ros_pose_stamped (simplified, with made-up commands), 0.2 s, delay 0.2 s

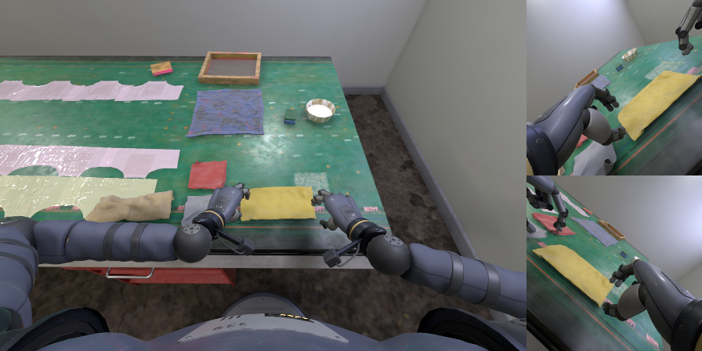R 386 -162 939, 33 18 -93, 90 25 37, 40, tips 15 19 124, 23 75 125, 6 74 125, -9 40 66, -21 39 60. L 408 63 939, 33 -17 -93, -89 25 -37, 40, tips 15 -20 124, 23 -75 125, 6 -74 125, -10 -40 66, -21 -39 60. Base. Head 0 55. Camera 122 0 1500, 57 0 -82, 0 -100 0
right_pose: {position: {x: 0.3856, y: -0.1619, z: 0.9391}, orientation: {x: 0.588, y: 0.786, z: 0.172, w: 0.081}}
right_gripper: {position: 0.0404}
right_thumb: {thumb_x: 0.0150, thumb_y: 0.0191, thumb_z: 0.1243}
right_index: {index_x: 0.0234, index_y: 0.0746, index_z: 0.1255}
right_middle: {middle_x: 0.0064, middle_y: 0.0745, middle_z: 0.1252}
right_ring: {ring_x: -0.0095, ring_y: 0.0400, ring_z: 0.0661}
right_little: {little_x: -0.0210, little_y: 0.0388, little_z: 0.0600}
left_pose: {position: {x: 0.4080, y: 0.0632, z: 0.9387}, orientation: {x: -0.586, y: 0.787, z: -0.172, w: 0.082}}
left_gripper: {position: 0.0398}
left_thumb: {thumb_x: 0.0149, thumb_y: -0.0196, thumb_z: 0.1241}
left_index: {index_x: 0.0233, index_y: -0.0745, index_z: 0.1251}
left_middle: {middle_x: 0.0064, middle_y: -0.0743, middle_z: 0.1253}
left_ring: {ring_x: -0.0102, ring_y: -0.0398, ring_z: 0.0656}
left_little: {little_x: -0.0214, little_y: -0.0387, little_z: 0.0597}
base: {forward: 0.0000, left: 0.0000, turn_left: 0.000}
head: {pan: 0.001, tilt: 0.960}

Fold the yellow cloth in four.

right_pose: {position: {x: 0.3871, y: -0.1484, z: 0.9465}, orientation: {x: 0.500, y: 0.852, z: 0.147, w: 0.049}}
right_gripper: {position: 0.0402}
right_thumb: {thumb_x: 0.0152, thumb_y: 0.0193, thumb_z: 0.1243}
right_index: {index_x: 0.0233, index_y: 0.0746, index_z: 0.1255}
right_middle: {middle_x: 0.0064, middle_y: 0.0740, middle_z: 0.1252}
right_ring: {ring_x: -0.0096, ring_y: 0.0402, ring_z: 0.0655}
right_little: {little_x: -0.0207, little_y: 0.0388, little_z: 0.0600}
left_pose: {position: {x: 0.4325, y: 0.0540, z: 0.9470}, orientation: {x: -0.502, y: 0.851, z: -0.144, w: 0.052}}
left_gripper: {position: 0.0400}
left_thumb: {thumb_x: 0.0150, thumb_y: -0.0194, thumb_z: 0.1241}
left_index: {index_x: 0.0233, index_y: -0.0746, index_z: 0.1251}
left_middle: {middle_x: 0.0064, middle_y: -0.0744, middle_z: 0.1252}
left_ring: {ring_x: -0.0103, ring_y: -0.0398, ring_z: 0.0656}
left_little: {little_x: -0.0212, little_y: -0.0386, little_z: 0.0599}
